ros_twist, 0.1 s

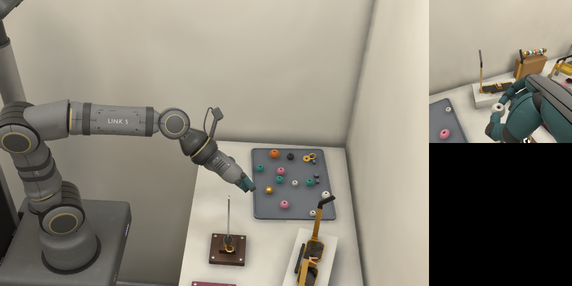R 502 1 976, 51 32 -80, 55 -84 1, 8, tips 15 24 90, 15 52 92, 5 37 55. Base. Camera 489 -868 1824, -6 76 -65, 100 7 0

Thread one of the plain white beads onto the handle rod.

twist: {linear: {x: -0.084, y: -0.146, z: 0.084}, angular: {x: -0.01, y: 0.02, z: -0.28}}
gripper: {position: 0.000}
thumb: {thumb_x: 0.000, thumb_y: 0.000, thumb_z: 0.000}
index: {index_x: 0.000, index_y: 0.000, index_z: 0.000}
middle: {middle_x: 0.000, middle_y: 0.000, middle_z: 0.000}
cmd_vel: {linear: {x: 0.000, y: 0.000}, angular: {z: 0.00}}
